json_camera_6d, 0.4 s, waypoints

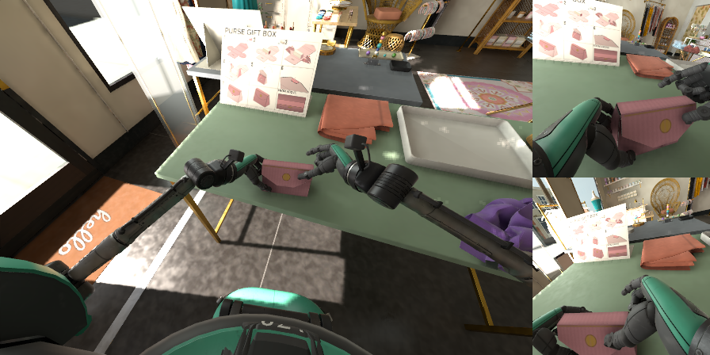R 114 -39 500, -70 17 69, 37 -75 56, 53, tips 15 0 125, 15 93 126, 6 44 75, -10 40 66, -21 39 60. L 11 3 559, 71 51 49, -16 78 -60, 39, tips 14 -10 124, 14 -82 125, 7 -45 63, -10 -43 56, -22 -42 51. Base. Camera 1269, -2 -61 -80
{"right": {"position": [0.114, -0.039, 0.500], "rotation": [-0.610, -0.645, -0.460, 0.369, -0.745, 0.555], "gripper": 0.053, "thumb": [0.015, 0.000, 0.125], "index": [0.015, 0.093, 0.126], "middle": [0.006, 0.044, 0.075], "ring": [-0.010, 0.040, 0.066], "little": [-0.021, 0.039, 0.060]}, "left": {"position": [0.011, 0.003, 0.559], "rotation": [0.689, -0.348, -0.635, -0.156, 0.785, -0.600], "gripper": 0.039, "thumb": [0.014, -0.010, 0.124], "index": [0.014, -0.082, 0.125], "middle": [0.007, -0.045, 0.063], "ring": [-0.010, -0.043, 0.056], "little": [-0.022, -0.042, 0.051]}, "base": [0.000, 0.000, 0.000]}

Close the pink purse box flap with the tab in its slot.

{"right": {"position": [0.114, -0.040, 0.502], "rotation": [-0.610, -0.645, -0.461, 0.370, -0.746, 0.554], "gripper": 0.051, "thumb": [0.014, 0.002, 0.125], "index": [0.015, 0.092, 0.126], "middle": [0.006, 0.044, 0.074], "ring": [-0.010, 0.040, 0.066], "little": [-0.021, 0.039, 0.060]}, "left": {"position": [0.012, 0.003, 0.558], "rotation": [0.692, -0.352, -0.630, -0.148, 0.785, -0.601], "gripper": 0.023, "thumb": [0.016, -0.035, 0.121], "index": [0.017, -0.059, 0.121], "middle": [0.007, -0.045, 0.062], "ring": [-0.010, -0.043, 0.055], "little": [-0.022, -0.042, 0.051]}, "base": [0.000, -0.001, 0.001]}
